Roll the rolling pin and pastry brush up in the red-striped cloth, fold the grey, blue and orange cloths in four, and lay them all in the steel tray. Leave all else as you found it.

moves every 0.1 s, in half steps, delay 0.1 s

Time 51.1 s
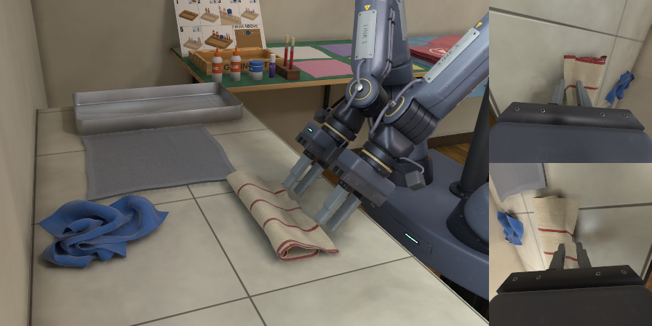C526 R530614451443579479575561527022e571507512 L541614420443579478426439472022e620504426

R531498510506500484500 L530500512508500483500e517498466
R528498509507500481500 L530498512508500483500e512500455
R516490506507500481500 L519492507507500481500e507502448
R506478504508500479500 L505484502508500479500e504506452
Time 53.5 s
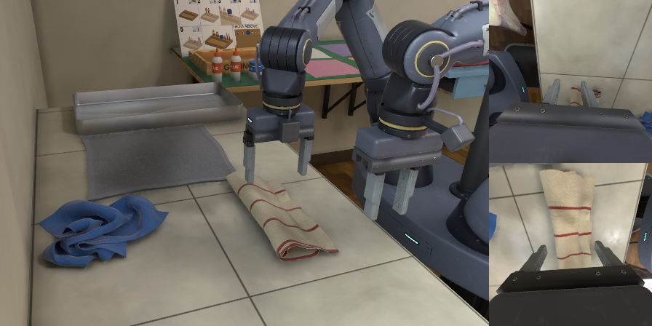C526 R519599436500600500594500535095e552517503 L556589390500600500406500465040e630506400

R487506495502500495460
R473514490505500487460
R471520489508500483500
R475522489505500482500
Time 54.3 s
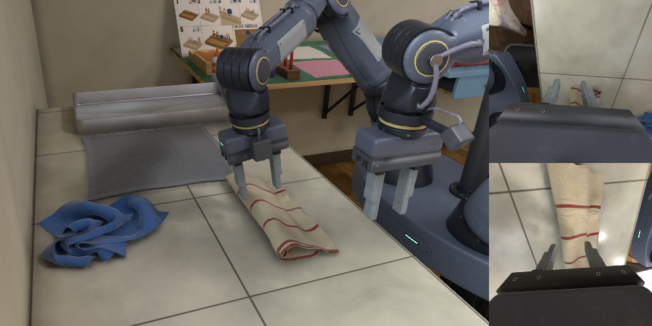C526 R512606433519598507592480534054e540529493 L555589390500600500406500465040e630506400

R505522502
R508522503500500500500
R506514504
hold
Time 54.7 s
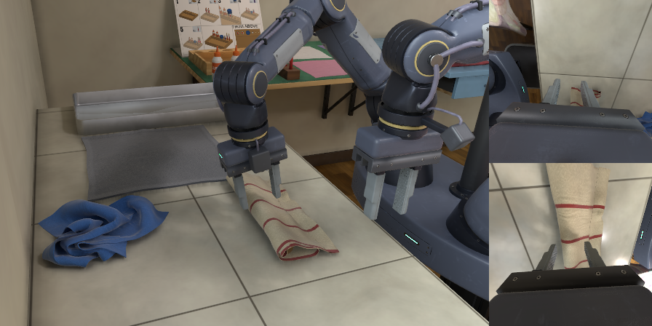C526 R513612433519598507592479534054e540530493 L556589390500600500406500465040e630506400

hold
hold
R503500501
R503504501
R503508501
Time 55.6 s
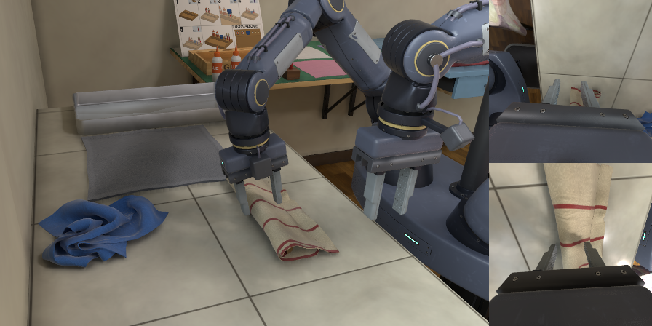C526 R514614433519598507592479534054e540530493 L556589390500600500406500465040e630506400

R503508501
R503508501
R504506503
R504504503
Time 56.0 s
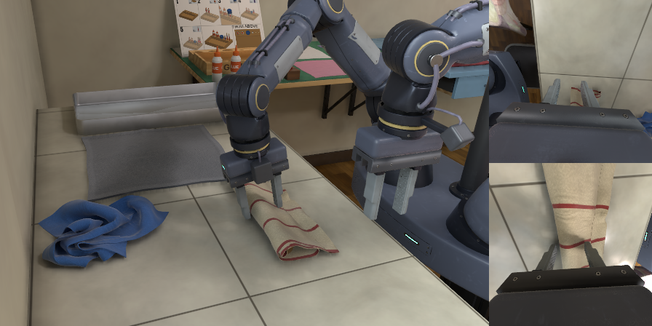C526 R514616433519598507592479534054e539531493 L556589390500600500406500465040e630506400

hold
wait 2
R501500502500500500496
hold
R501498502
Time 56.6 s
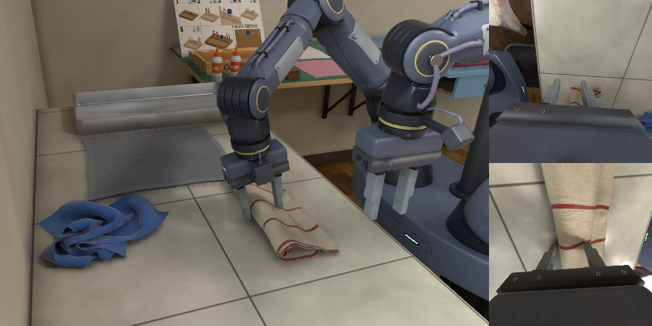C526 R514617434519598507592479534054e539531493 L556589390500600500406500465040e630506400

hold
R501498502500500500496
hold
R501498502500500500496
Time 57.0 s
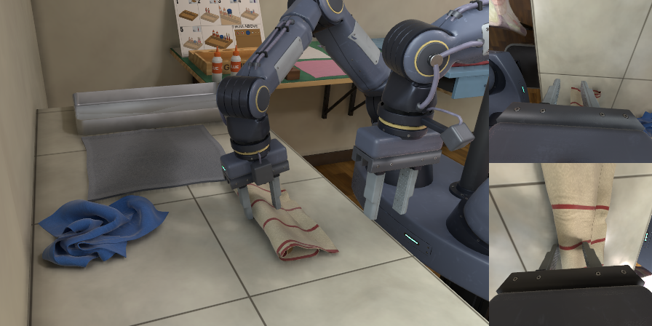C526 R514617434519598508592479534042e539531493 L556589390500600500406500465040e630506400

hold
R502498499498500501496
hold
R501500502500500500496
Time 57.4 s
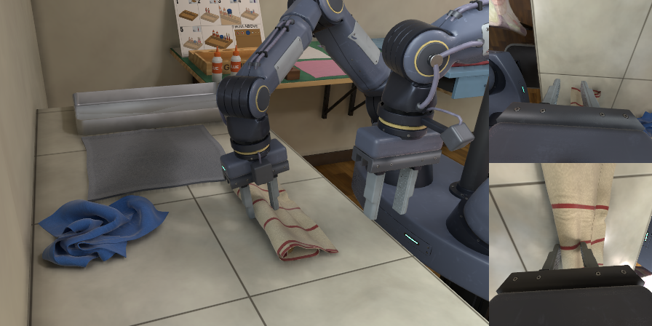C526 R514616433519598507592480534038e539531493 L556589390500600500406500465040e630506400

hold
R501500502500500500496
hold
hold
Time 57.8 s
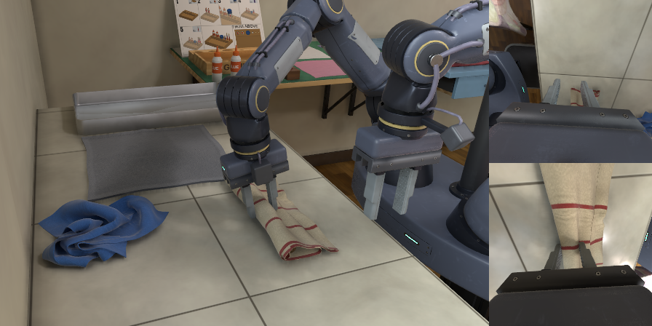C526 R514617433519598507592479534033e539531493 L556589390500600500406500465040e630506400

hold
R501498502500500500496
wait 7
R504492503
R504486503
R505478502
R505474502
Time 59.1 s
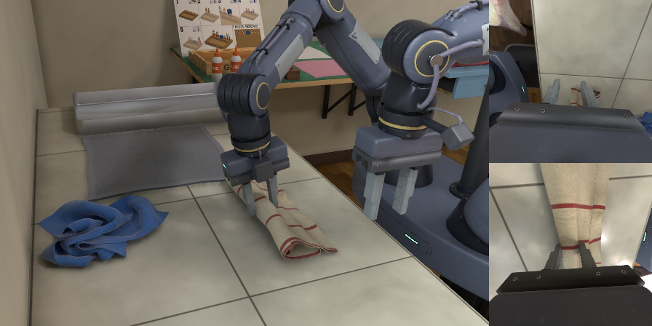C526 R515614434519598507592479534033e540530494 L556589390500600500406500465040e630506400

R506470504
R506468504
R506464504501500497500
R509460505503498492500
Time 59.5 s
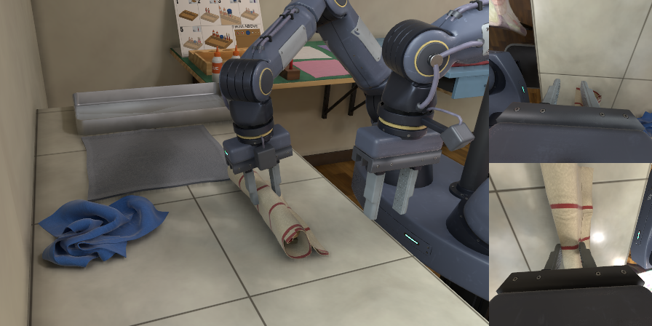C526 R516608434520598507592479534033e541528495 L556589390500600500406500465040e630506400

R511454508504498489500
R509448509503500492500
R508444512503500492500
R509440514503500492500
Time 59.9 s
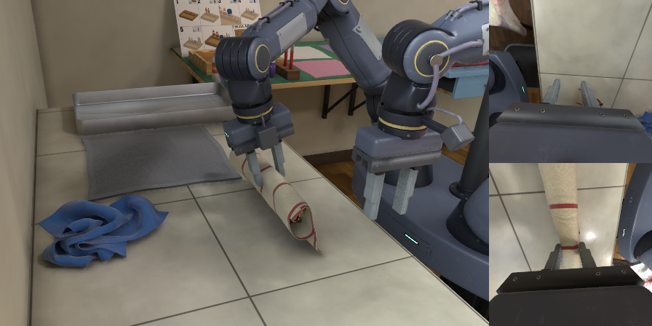C526 R517595436527596510589471534033e542527496 L556589390500600500406500465040e630506400

R509434514503500492500
R509436514503500492500
R507458510502500495500
R503486505501500497500
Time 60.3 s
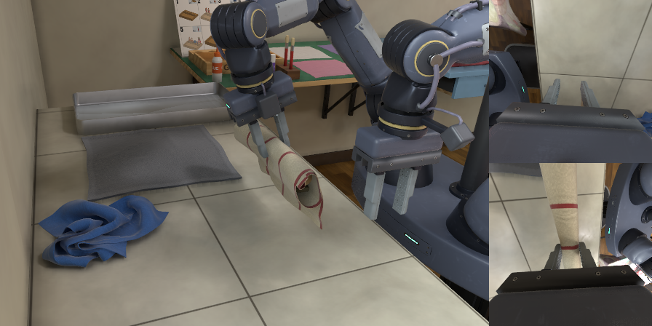C526 R519585438531594512588467534033e544525497 L556589390500600500406500465040e630506400

R501496502
hold
hold
hold
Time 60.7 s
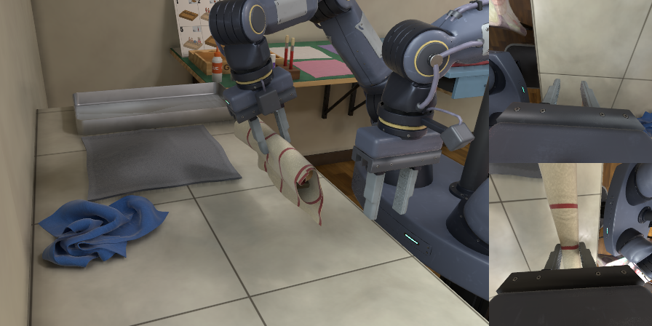C526 R519585438532594512588466534033e544525497 L556589390500600500406500465040e630506400

hold
hold
hold
hold
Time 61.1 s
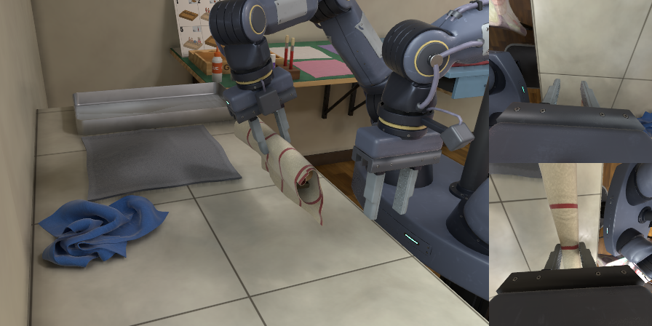C526 R519585438532594512588466534033e544525497 L556589390500600500406500465040e630506400

hold
hold
hold
hold
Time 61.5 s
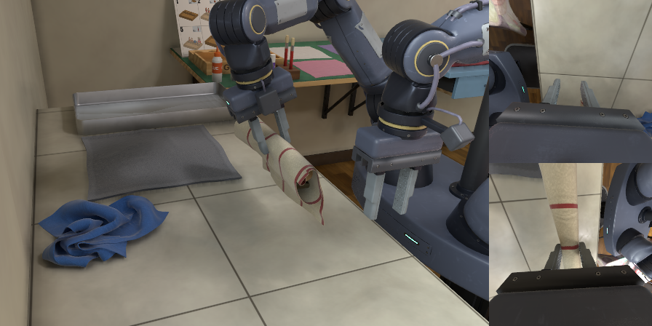C526 R519585438532594512588466534033e544525497 L556589390500600500406500465040e630506400

hold
hold
hold
hold
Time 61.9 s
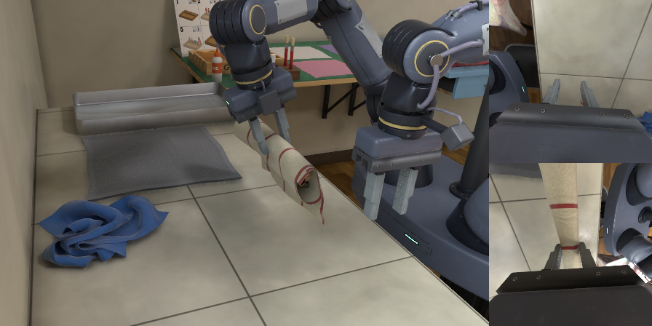C526 R519585438532594512588466534033e544525497 L556589390500600500406500465040e630506400

hold
hold
hold
hold
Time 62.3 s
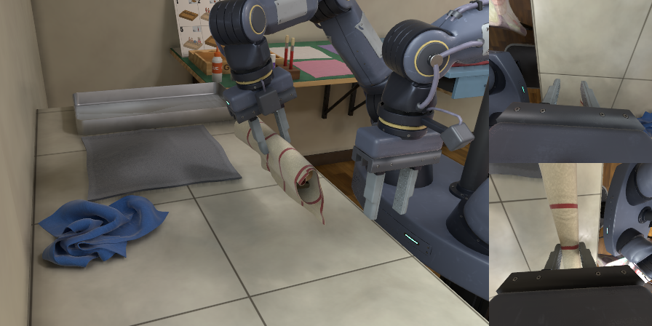C526 R519585438532594512588466534033e544525497 L556589390500600500406500465040e630506400

hold
hold
R491496504498490501500 L494498492
R481496507496478502500 L485500483
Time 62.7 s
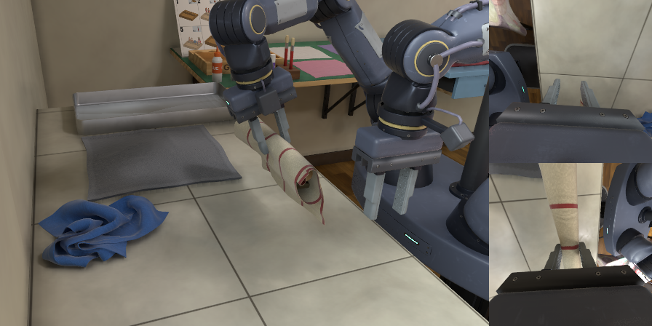C526 R517585439531594513586467539033e543526496 L554589389500600500406500465040e629506400

R475496507496474502500 L482500480500498500500
R475496507496474502500 L484498479
R477496508496474502500 L484498481
R477494508495474503500 L484498479
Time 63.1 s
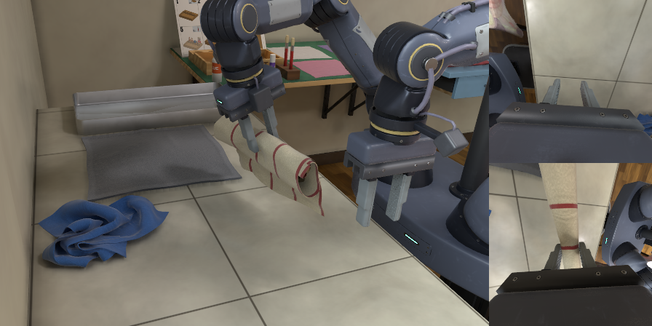C526 R512584440527595515578469554033e541528495 L551589385500600500406500465040e624507400

R475494507495474503500 L482498480
R475494507496474502500 L483498482
R477494507496474502500 L484500481
R477496508495476504500 L484500479
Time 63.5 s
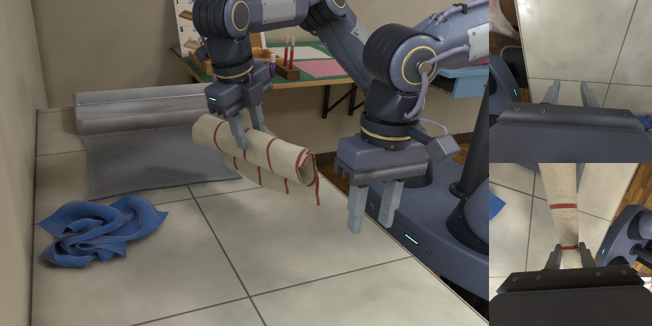C526 R506583441522596517565472571033e540530494 L546589380500600500406500465040e620507400

R476496509495474504500 L484498479
R475494507496474502500 L484498479500498500500
R475494507496474502500 L484498481
R477496507495474503500 L483500482e470506503
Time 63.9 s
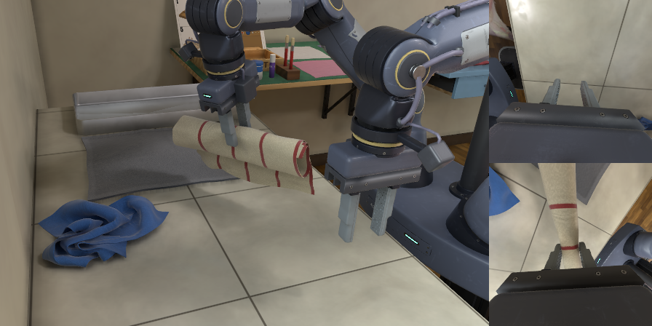C526 R501583442518597518552475582033e539531494 L543589375500600500407500464040e615509399

R477494507495474503500 L483498482
R475494507496474502500 L482498480
R477494507496474502500 L484498479
R477494507495474503500 L484498481
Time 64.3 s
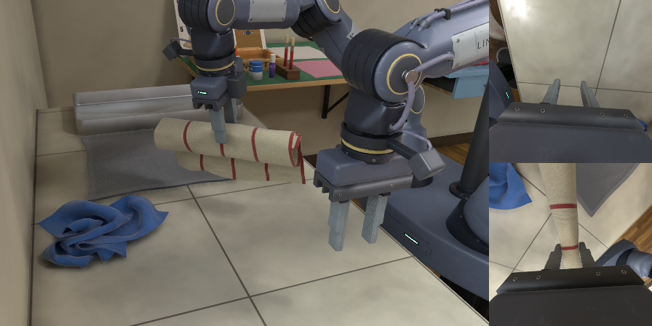C526 R495582444513598518536479591033e537532493 L539589371500600500407500464040e609510399

R477494507495474503500 L484498479
R477496507497474504500 L484498479
R477496507497474504500 L484500479
R477494507495476503500 L484500481
